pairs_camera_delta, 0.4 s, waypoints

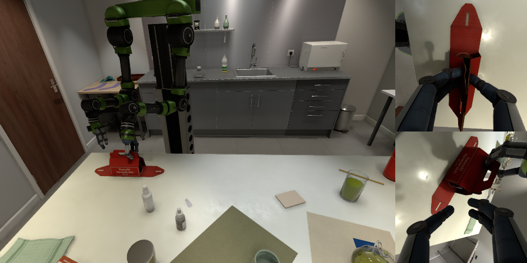R -518 72 1088, 49 82 -30, 44 -53 -72, 25, tips 0 -22 145, 12 21 147, -12 21 147. L -333 119 1023, 5 86 50, -10 51 -86, 9, tips 0 21 144, 12 -5 144, -12 -5 144. Base. Camera 1605, -5 -87 -50

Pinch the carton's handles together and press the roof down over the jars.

R: position x=-50 y=+49 z=-6 rotation rx=+7.2 ry=-24.0 rz=-5.6 grip=+1 thumb thumb_x=+0 thumb_y=+0 thumb_z=+0 index index_x=+0 index_y=+0 index_z=-1 middle middle_x=+0 middle_y=+0 middle_z=-1 | L: position x=+0 y=+13 z=+10 rotation rx=+0.0 ry=+0.0 rz=+0.1 grip=-9 thumb thumb_x=+0 thumb_y=-12 thumb_z=-3 index index_x=+0 index_y=+10 index_z=-4 middle middle_x=+0 middle_y=+9 middle_z=-3
